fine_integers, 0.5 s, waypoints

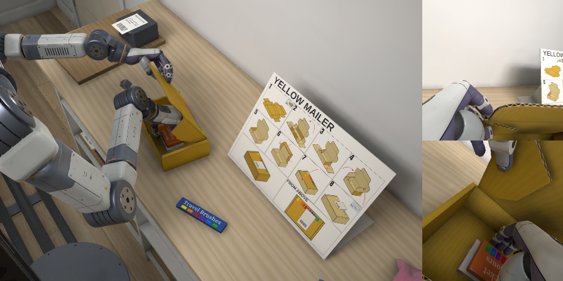R 500 -10 889, 0 0 -100, 99 -14 0, 63, tips 15 7 125, 21 85 126, 4 85 125, -12 85 122, -27 84 109. L 548 60 1029, 13 -76 -63, -98 -1 -18, 0, tips -1 -40 122, 19 -47 123, 7 -53 125, -14 -61 123, -27 -50 109. Base. Camera 72 -798 1907, 38 51 -77, 80 -60 0
49963,-986,88944,23756,20531,22,6255,1533,749,12464,2076,8511,12568,386,8498,12532,-1221,8486,12177,-2731,8402,10945,54815,5982,102868,16866,-18132,9833,0,-52,-3992,12185,1893,-4747,12257,651,-5275,12482,-1437,-6071,12264,-2738,-5039,10950,0,0,0

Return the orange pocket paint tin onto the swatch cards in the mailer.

49217,-811,93689,23109,19968,1070,6713,1534,600,12462,2074,8845,12561,390,8822,12529,-1218,8796,12167,-2721,8847,10916,54795,6028,102883,16842,-18195,9855,0,1454,-7182,10737,1935,-3743,11716,475,-4030,11818,-1328,-5435,12043,-2727,-5083,10950,0,14,-2
